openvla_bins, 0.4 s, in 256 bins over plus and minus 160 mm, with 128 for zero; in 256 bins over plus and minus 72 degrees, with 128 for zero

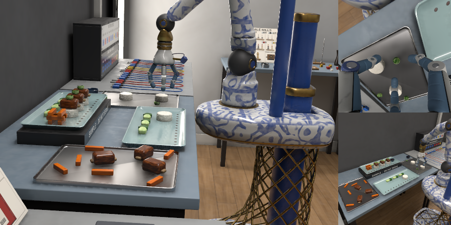R -25 -108 1835, -4 97 23, -85 9 -52, 69, tips 0 -42 146, 37 21 146, -37 21 146. Base. Camera 450, 5 -97 -26

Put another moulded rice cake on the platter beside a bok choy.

126 116 175 128 128 128 124 128 128 128 128 128 128 128 128 128 128 128 128
